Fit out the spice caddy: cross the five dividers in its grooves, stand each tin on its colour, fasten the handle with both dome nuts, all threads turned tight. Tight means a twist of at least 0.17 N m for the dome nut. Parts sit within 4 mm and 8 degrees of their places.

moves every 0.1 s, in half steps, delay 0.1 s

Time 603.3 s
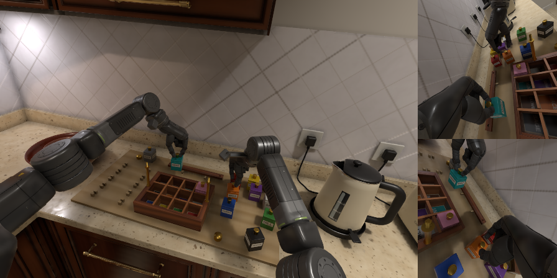C529 R533621399500600500476500597014t515526625i516568626m506543573r490540566l479539560e556600305 L480614422500600499403499477002t515466624i516442625m507455563r490458557l478458551e422579352

L498486492
L496480491e492494502
hold
hold
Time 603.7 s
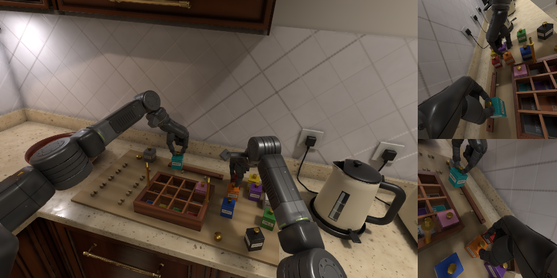C529 R534621399500600500476500597014t515526625i516568626m506543573r490540566l479539560e556600305 L480611422499600500403499477002t515466624i516442625m507455562r490458556l478458551e421578352

hold
hold
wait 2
L498496492
L507492478498504499500
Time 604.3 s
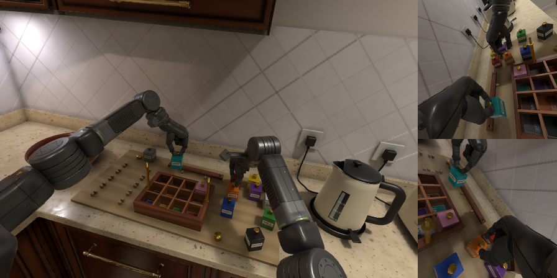C529 R534621399500600500476500597014t515526625i516568626m506543573r490540566l479539560e556600305 L480611422500600499403499476002t515466624i516442625m507455562r490458556l478458551e421578352

L516486459496510499500
L525484438494514500500
L532480425494516500500e470504510
L537480422491516498500e484500502
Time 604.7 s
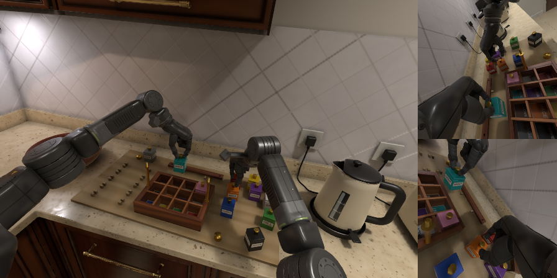C529 R534621399500600500476500597014t515526625i516568626m506543573r490540566l479539560e556600305 L486609411499600496401499485002t515466624i516442626m507455562r490458556l478458551e414580355

L538486424491514498500
L530502440494510500500
L517518462
L506514482
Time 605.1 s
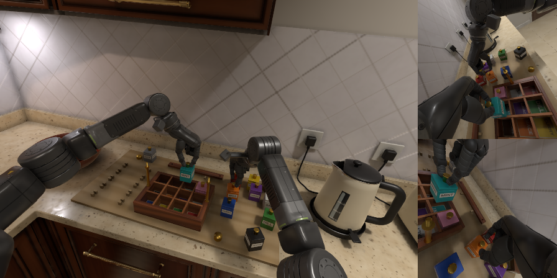C529 R534621399500600500476500597014t515526625i516568626m506543573r490540566l479539560e556600305 L492609399499600492400498492002t515466624i516442626m507455562r490458556l478458551e412582356

hold
hold
hold
hold
R498510501t500505500i500495500 L497502497502502493500
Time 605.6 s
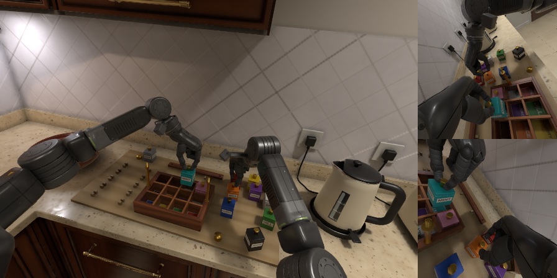C529 R534621399500600500476500597014t515526625i516568626m506543573r490540566l479539560e556600305 L492610399499600492400499492002t515466624i516442626m507455562r490458556l478458551e411583356

R497522503 L495508497505502486500
R494524502t500505500i500495500 L491512496508502483500
R494514500t499505500i500494500 L490512494508502483500
R497506497t499505500i500494500 L492512494505500488500
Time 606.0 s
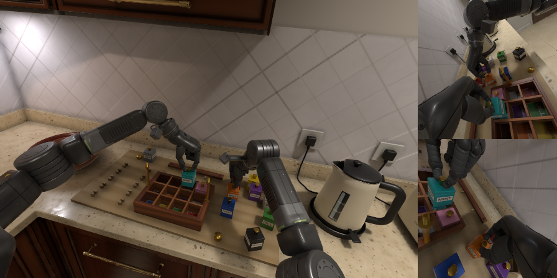C529 R533626400500600500476500597005t515532625i516562626m506543574r490540566l479539560e556602305 L492612398509600496401509494002t515466624i516442626m507455562r490458556l478458551e403588358

R499500498t500505500i501494500 L495512497502500493500
Rt501503499i501496499 L495508497
Rt501508497i501492497m500500499r500500498l500500498 L495504495
Rt501514495i502487495m500500497r500500497l501500497 L495506497497500505500
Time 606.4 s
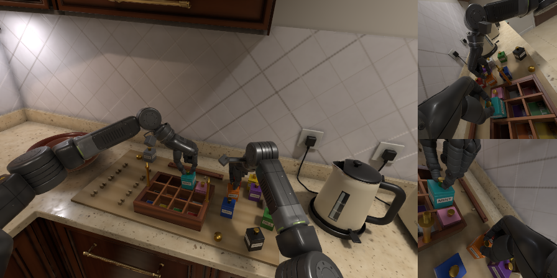C529 R533626400500600500476500597002t515533625i516559626m506543574r490540566l479539560e556603304 L492614398512599497401512494002t515466624i516442626m507455562r490458556l478458551e400591359

Rt501515495i502487495 L500510500494500510500
Rt501515495i502486495m500500497r500500497l501501497 L507510502493500512500
Rm500500497r500500497 L509508504495500512500
Rm500500497l500500498 L506504500
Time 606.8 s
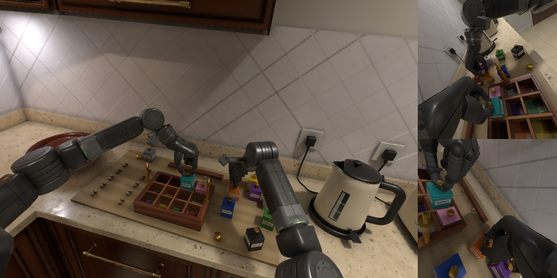C529 R533626400500600500476500597001t515535624i516558625m506543570r490540562l479539556e556603304 L492617398505600493400505494002t515466624i516442626m507455562r490458556l478458551e406589358

Rm500500497r500500497l500500498 L499500498499500502500
L496496499
Rm500500497r500501497l500501498
hold
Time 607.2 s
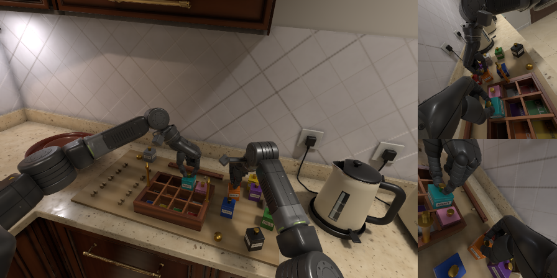C529 R533626400500600500476500597001t515535624i516558625m507544567r490540559l479540553e556603304 L493617399503600492400503493002t515466624i516442626m507455562r490458556l478458551e408589358

L499506496
Rm500501498r500501499l500501498 L497522497
L498534499e494514502
L496532499
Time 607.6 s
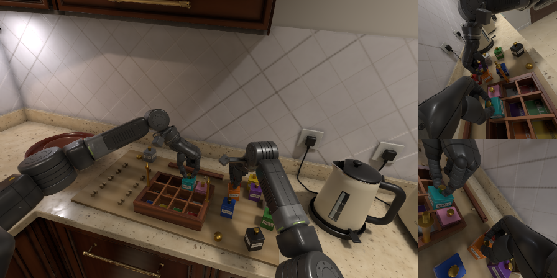C529 R534626400500600500476500597001t515535624i516558625m507544564r490541557l478541552e556603304 L493620399503600492400503493002t515466624i516442626m507455562r490458556l478458551e407591358

Rm500501498r500501499l500501500 L496520499
L497506497
hold
hold
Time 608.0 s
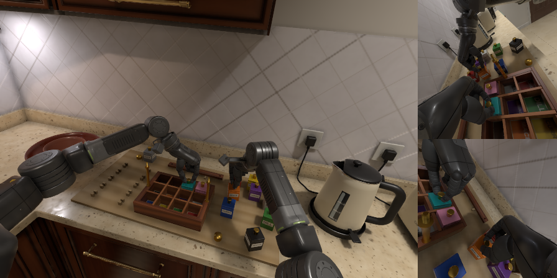C529 R533626400500600500476500597001t515535624i516558625m507545563r490542556l478542551e556603305 L493624399503600492400503494002t515466624i516442626m507455562r490458556l478458551e406592358

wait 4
L496496499
hold
hold
L498498499
hold
R497494497 Lt501489497i502511496r500499500
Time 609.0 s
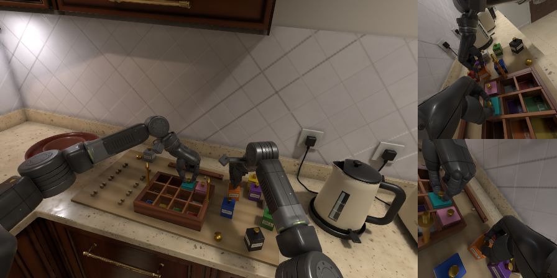C529 R533626400500600500476500597001t515535624i516558625m507546562r490542556l478542551e556603305 L493624399503600492400503494002t515466624i516442626m507455562r490458556l478458551e406592358

R497486497 L497496497t500496499i500504499
R498474499 L497494497t500501500i500499500r500501500
R498464499 Lt500501500i500499500r500501500
R493454498 L496490499t500502500i500498500
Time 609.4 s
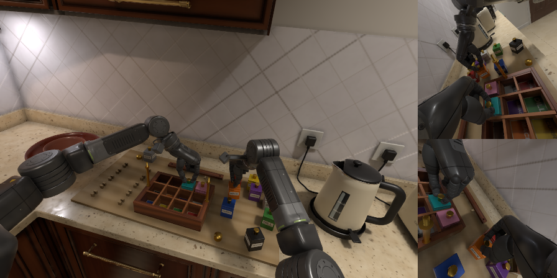C529 R534621399500600500476500597001t515535624i516558625m507546562r490542556l478542551e555601305 L493624399503600492400503493005t515468625i516441626m507455562r490459556l478458551e406592358

R487434497 L496474499t500502500i499498500
R476418496500502500500e487454512 L492456502502498499500t500505500i499494500m500500502r500500501l500501501
R452418490500506500500e484450517 L475454521506488500500t500507499i499492499r500501502
R424430485501508502500 L452462546511476503500t500504500i500494500m500501507r500501506l501502505
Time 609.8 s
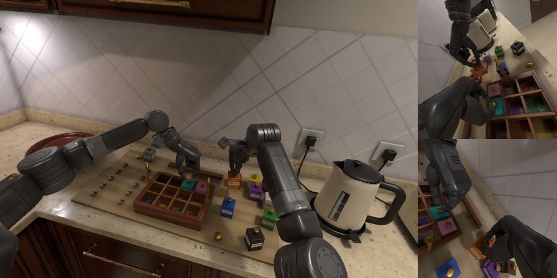C529 R529608399499600500478500597001t515535624i516558625m507546562r490542556l478542551e553593307 L491617401503600494400503491012t515472624i515435626m507455564r490459557l478459552e405588358

R398456483501510502500t502514495r499501499 L438478562516468504500i500497500m500501504r500501504l500501503
R388476482501510504500 L431490570518464504500m500501507r500500503l501501506
R385496480499510504500 L431498570516464506500m500500505r500500502
R385498480499510504500 L433498569516464506500m499500505r500500502l501501504
